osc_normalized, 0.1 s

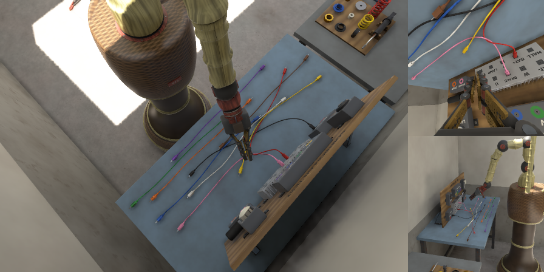R 602 68 157, 71 -10 -70, 28 95 15, 3. Base. Camera 679 -134 1046, -25 12 -96, 55 83 -4

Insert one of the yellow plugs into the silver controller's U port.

[0.013, -0.016, -0.055, 0.027, -0.004, -0.100, 0.64, 0.000, 0.000, 0.000]
